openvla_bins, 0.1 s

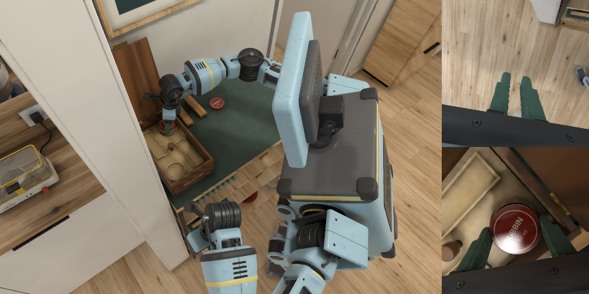R -220 -96 1230, -22 55 81, -11 -84 54, 66. L -62 285 857, -32 59 75, 76 -31 57, 16. Base. Camera 1918, 0 -53 -85

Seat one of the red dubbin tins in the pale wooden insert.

128 129 130 128 128 128 130 128 128 128 128 128 128 36 128 128 128
